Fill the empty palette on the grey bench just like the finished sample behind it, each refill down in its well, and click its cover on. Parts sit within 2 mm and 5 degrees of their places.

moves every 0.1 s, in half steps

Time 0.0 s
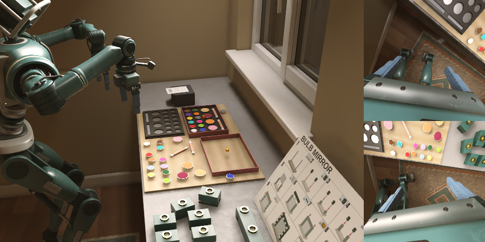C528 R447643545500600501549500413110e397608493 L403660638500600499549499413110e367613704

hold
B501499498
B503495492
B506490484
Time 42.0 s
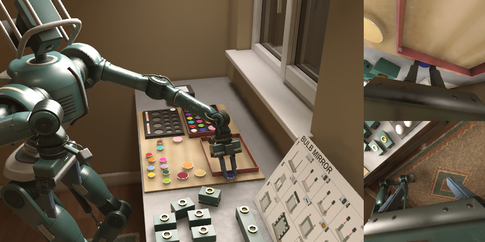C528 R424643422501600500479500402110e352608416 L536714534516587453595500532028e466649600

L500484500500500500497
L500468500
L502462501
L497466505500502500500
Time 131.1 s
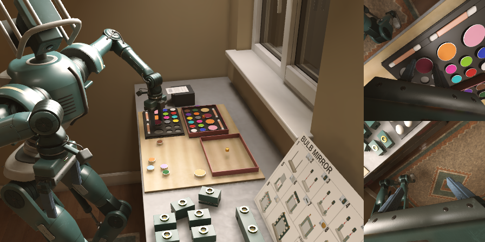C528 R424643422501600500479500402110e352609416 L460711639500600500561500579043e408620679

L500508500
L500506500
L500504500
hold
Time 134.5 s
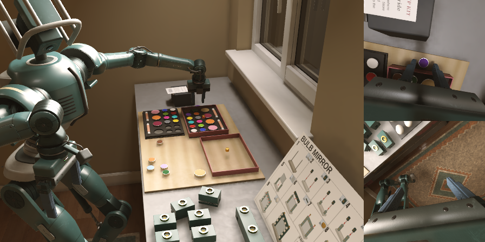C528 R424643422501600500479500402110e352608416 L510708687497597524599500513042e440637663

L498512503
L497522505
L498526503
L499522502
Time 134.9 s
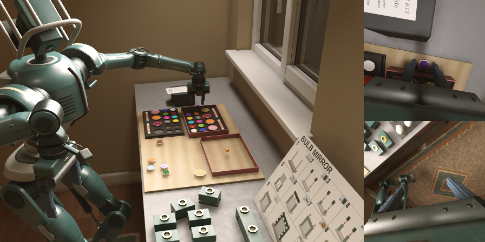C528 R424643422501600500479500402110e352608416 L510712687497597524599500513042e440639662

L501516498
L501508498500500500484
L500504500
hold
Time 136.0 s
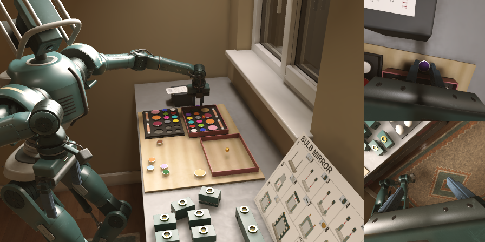C528 R424643422501600500479500402110e352608416 L510714687497597524599500513028e441640661

L500466500
L499458502
L498460496
L490474479500508500500
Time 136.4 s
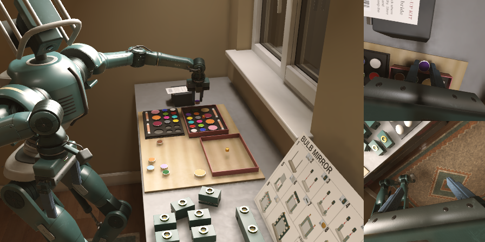C528 R424643422500600500479500402110e352608416 L510705686497597524599500512028e439637664

L480488458500520500500
L469496439500526500500
L463498425500530500500
L460500419500532500500
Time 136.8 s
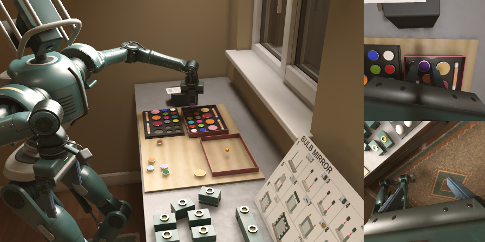C528 R424643422500600500479500402110e352608416 L503704672503597525600500491028e430633670

L461500421499532502500
L461502421499532502500
L462502420499532502500
L460500419499534502500
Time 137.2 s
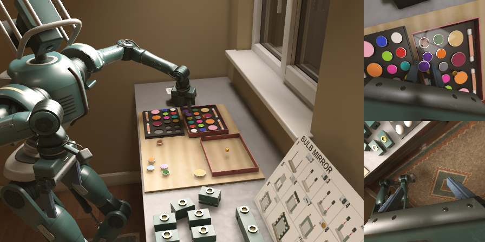C528 R424643422500600500479500402110e352608416 L494704654508597523594500466028e425631673

L463500422500532500500
L466502427498532499500
L469502434497532501500
L475500447499526502500
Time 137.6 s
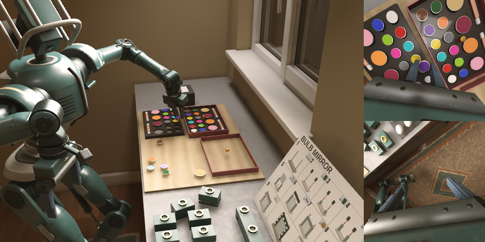C528 R424643422500600500479500402110e352608416 L487705639514597520583500445028e423630674

L482500459500520500500
L491508477500512500500
L497514493
L500514500
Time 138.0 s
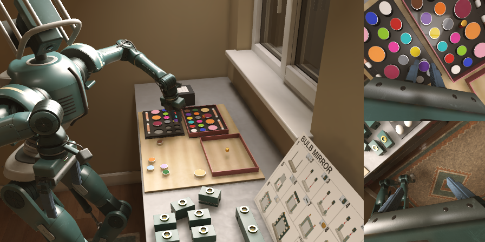C528 R424643422500600500479500402110e352608416 L485706635515597519579500439028e423631673

L500508500
L500504500
hold
hold
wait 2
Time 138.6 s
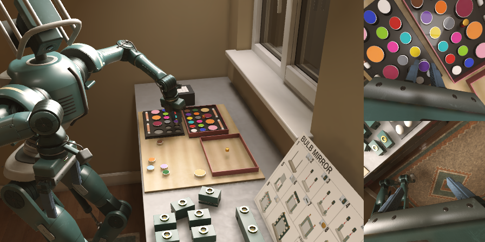C528 R424643422501600500479500402110e352608416 L485707635515597519579500439028e424632673

L500506500
L501512503
L499516502
L500514500
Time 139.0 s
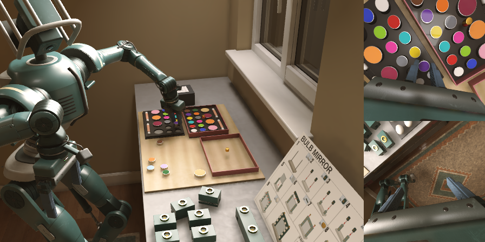C528 R424643422501600500479500402110e352608416 L485710635515597519579500439028e424632673

L500510500
L500510500
L500508500
L500506500
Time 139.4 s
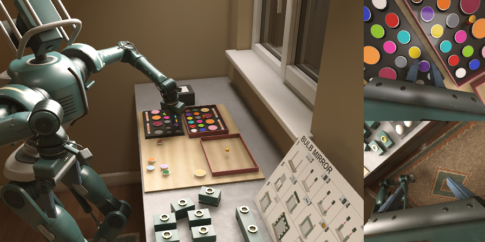C528 R424643422501600500479500402110e352608416 L485712635515597519579500439028e424633673

hold
hold
hold
L500500500500500500509
L500498500
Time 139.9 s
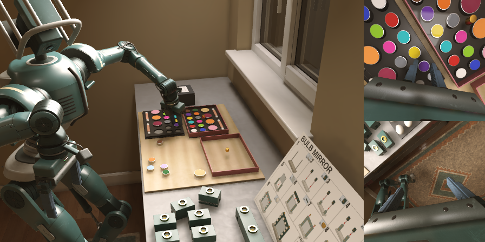C528 R424643422501600500479500402110e352608416 L485712635515597519579500439035e424633673

hold
L500494500
L500480500
L499468497500500500505
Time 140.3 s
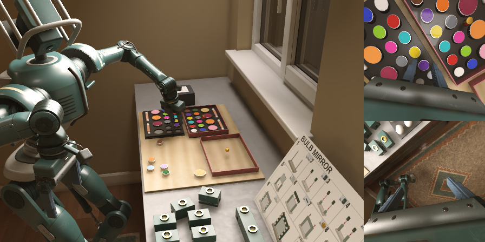C528 R424643422500600500479500402110e352608416 L485709635515597519579500439041e424632673

L492472476499500502500
L483486450495500504500
L475494429494500506500e525510488
L470496415494500506500e535516480
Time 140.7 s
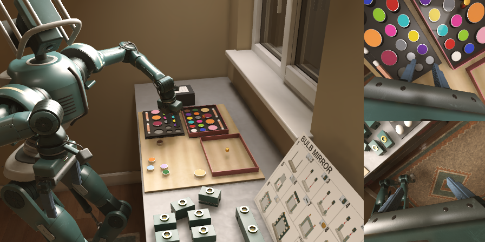C528 R424643422501600500479500402110e352608416 L480706623512598516579500439042e427633672

L467498409494500506500e540520476
L467502409492500504500
L469500410492500504500
L467500409494500506500
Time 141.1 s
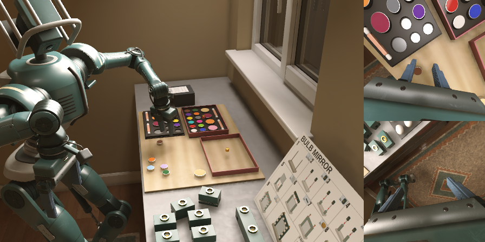C528 R424643422501600500479500402110e352608416 L473706603509599511579500439042e436639665

L467502409494500506500
L469502410492500504500
L469500410491500506500
L470500411491500506500
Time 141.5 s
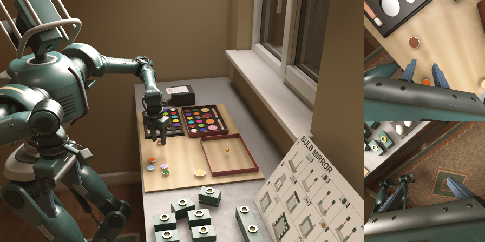C528 R424643422501600500479500402110e352608416 L466706583504600505579500439042e446646655

L471500416492500504500
L474500427494500506500
L479500441494500506500e527512456
L484502456495500504500
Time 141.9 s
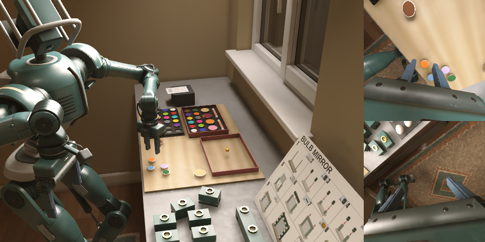C528 R424643422501600500479500402110e352608416 L460706568500600501579500439042e453651643

L490508475
L496514492
L500512500
L502508501
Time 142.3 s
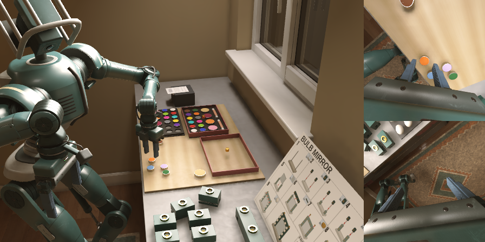C528 R424643422500600500479500402110e352608416 L459708565500600500579500439042e454653640

hold
L500502500
hold
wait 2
L500512500
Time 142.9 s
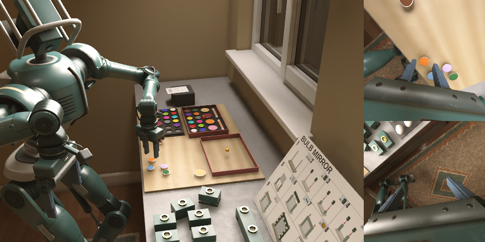C528 R424643422501600500479500402110e352608416 L459709565500600500579500439042e454653640

L500522500
L500526500
L498524499
L500516500
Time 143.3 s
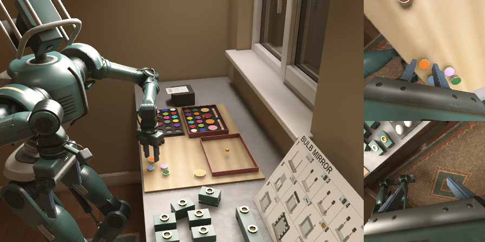C528 R424643422501600500479500402110e352608416 L459714565500600500579500439042e453655640

L500508500500500500484
L500506500
hold
hold
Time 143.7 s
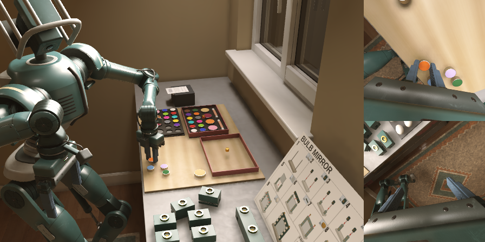C528 R424643422501600500479500402110e352608416 L459715565500600500579500439028e453656640

L500482500
L499462504500500500497
L505456525
L511464548
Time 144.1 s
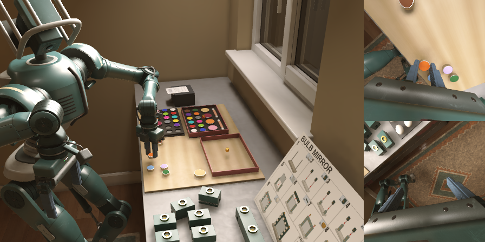C528 R424643422501600500479500402110e352608416 L459710566500600500579500439028e453652643

L517476576
L521486595
L521494605
L521498603
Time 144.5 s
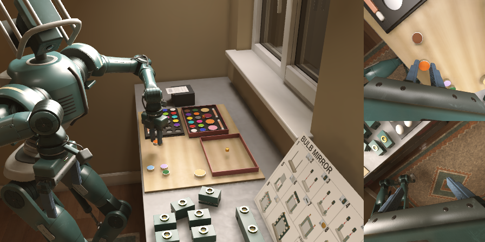C528 R424643422501600500479500402110e352608416 L464705587500600500579500439028e442644659

L521500605
L523502606
L523500604
L523500604
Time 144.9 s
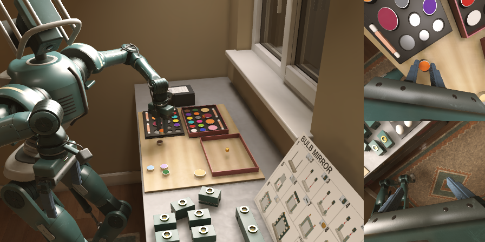C528 R424643422501600500479500402110e352608416 L469705610500600500579500439028e428634671

L521500595
L519500584
L515500568
L510502550
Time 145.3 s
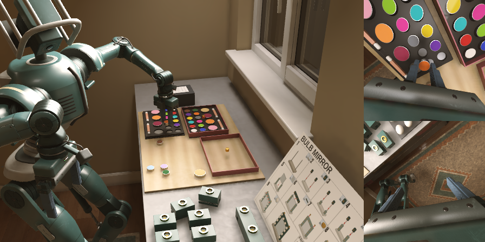C528 R424643422501600500479500402110e352608416 L474705629501600500579500439028e418628676

L506508528
L502514508
L500514500
L500508500
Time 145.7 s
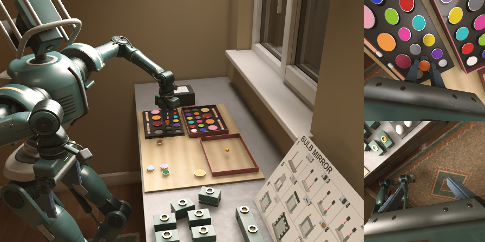C528 R424643422501600500479500402110e352608416 L474707633501600500579500439028e418628676

hold
L500502500499500502500
hold
hold
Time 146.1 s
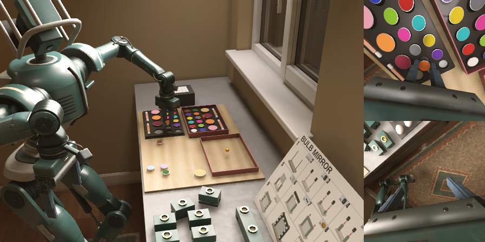C528 R424643422501600500479500402110e352608416 L474708633500600500579500439028e418628676

hold
L500508500
L500516500
L499516502
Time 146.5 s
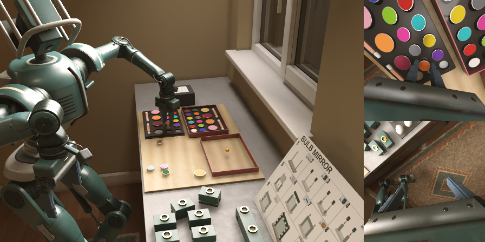C528 R424643422500600500479500402110e352608416 L474710633500600500579500439028e418628676

L499514502
L500512500
L500510500
L500508500
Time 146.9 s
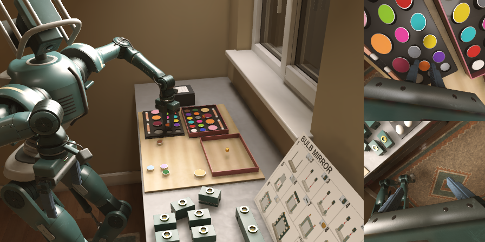C528 R424643422501600500479500402110e352608416 L474712633500600500579500439028e419629675

L500506500
hold
hold
L500500500500500500509
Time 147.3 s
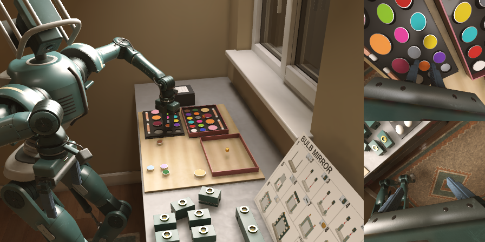C528 R424643422501600500479500402110e352608416 L474713633500600500579500439028e419629675

hold
L500498500
L500494500
L500482500
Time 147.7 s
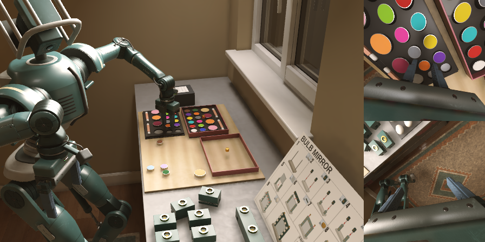C528 R424643422501600500479500402110e352608416 L474713633500600500579500439037e419629675

L501472496500500500505
L494470472
L488476446
L480486422
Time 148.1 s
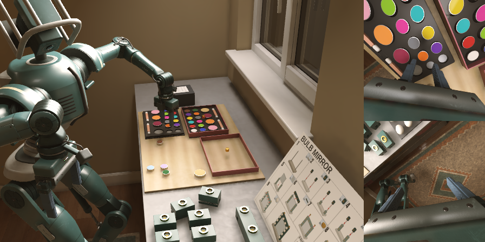C528 R424643422501600500479500402110e352608416 L473707629500600500579500439042e420629675

L476494405
L476498405e551526474
L480498415e549524473
L485498432e537528477
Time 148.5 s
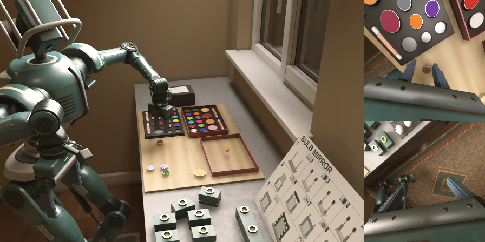C528 R424643422500600500479500402110e352608416 L468706607500600500579500439042e430635670

L485502450500500500500e529526478
L492510473e519512486
L499514490e508504496
L501512498e500504500
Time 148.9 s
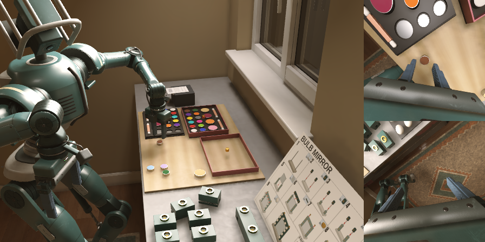C528 R424643422501600500479500402110e352609416 L466707600500600500579500439042e434638667

L500508500
L500504500
hold
hold
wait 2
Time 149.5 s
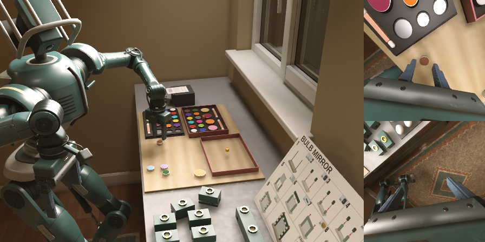C528 R424643422501600500479500402110e352608416 L466708600500600500579500439042e434639666

L500512500
L500524500
L500528500
L500524500
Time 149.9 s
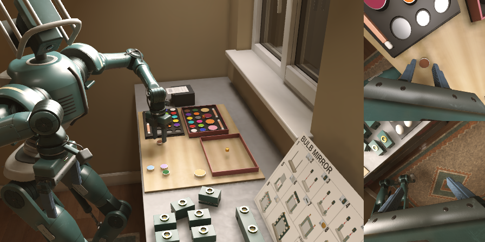C528 R424643422501600500479500402110e352608416 L466713600500600500579500439042e434641666

L500518500
L500510500500500500484
L500504500
L500502500
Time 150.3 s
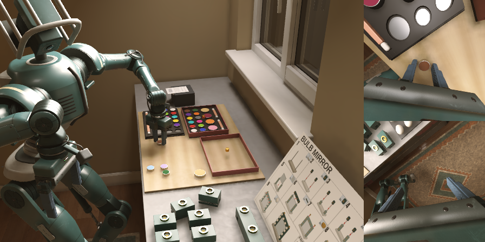C528 R424643422501600500479500402110e352608416 L466715600500600500579500439037e434642666

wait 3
L500500500500500500497
hold
hold
L500490500
L500478500
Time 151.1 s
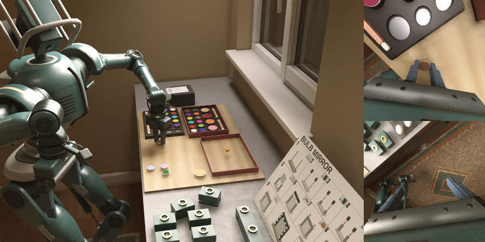C528 R424643422501600500479500402110e352609416 L466714600500600500579500439028e434641666

L500472500
L502474504
L517472518
L531472537
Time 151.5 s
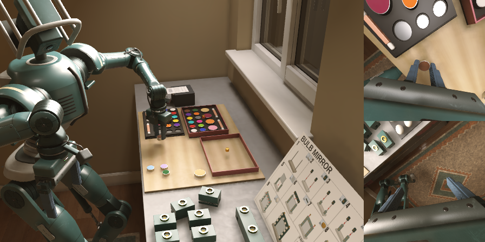C528 R424643422501600500479500402110e352608416 L467708602500600500579500439028e433639667

L546480557
L557490569
L558496572
L551498565
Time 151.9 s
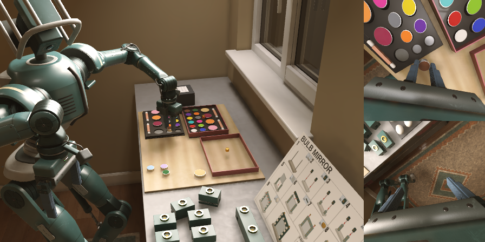C528 R424643422501600500479500402110e352608416 L479705616500600500579500439028e429635670

L542500552
L532502538
L516508520
L506514506
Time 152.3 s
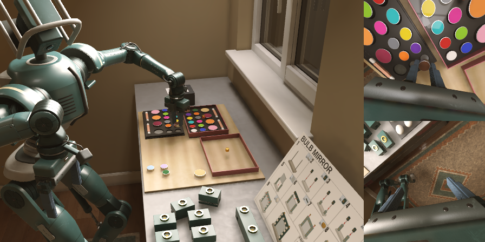C528 R424643422501600500479500402110e352608416 L486706624500600500579500439028e429634670

L500514500
L500508500
L500504500
hold
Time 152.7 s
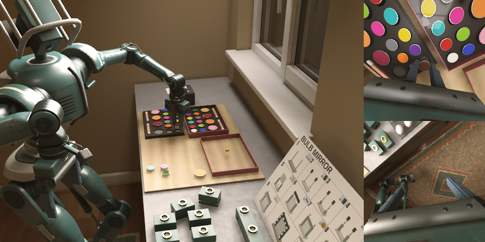C528 R424643422501600500479500402110e352608416 L486708624500600500579500439028e429635670

hold
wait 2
L500506500
L500514500
L500518500
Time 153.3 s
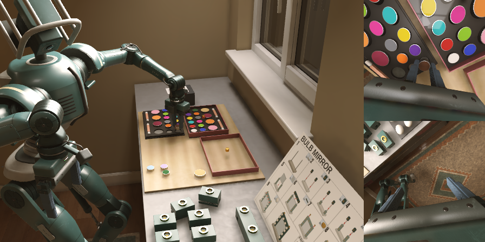C528 R424643422501600500479500402110e352608416 L486710624500600500579500439028e429635670

L500514500
L500512500
L500510500
L500508500
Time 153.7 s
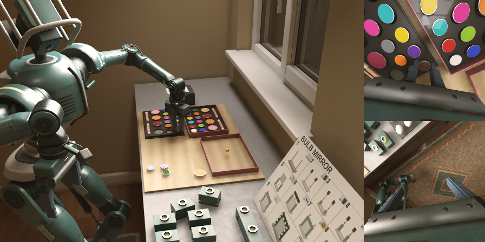C528 R424643422501600500479500402110e352608416 L486712624500600500579500439028e430636670

L500508500
hold
hold
L500498500500500500509
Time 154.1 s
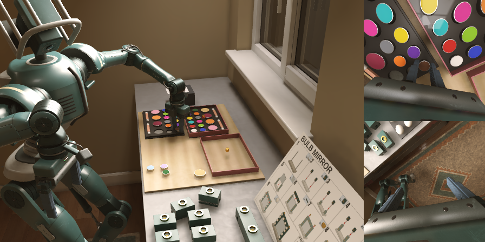C528 R424643422501600500479500402110e352608416 L486713624500600500579500439028e430636669

hold
L500498500
L500494500
L500482500
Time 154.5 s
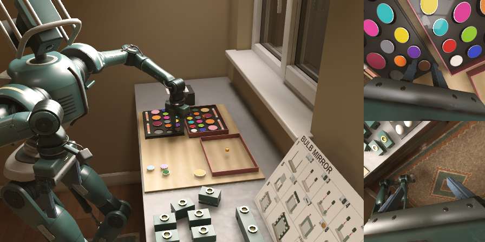C528 R424643422501600500479500402110e352608416 L486713624500600500579500439037e430636670

L499472494500500500505
L496472473500498500500
L495480446500496500500
L491488420500494500500
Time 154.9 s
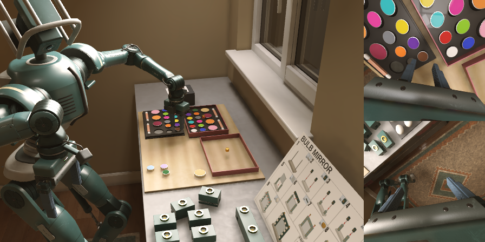C528 R424643422501600500479500402110e352608416 L485707618500600500580500440042e431636669

L487492400500494500500
L487496393500494500500e552526458
L487500393500494500500e558522449
L486500395500492500500e556528441
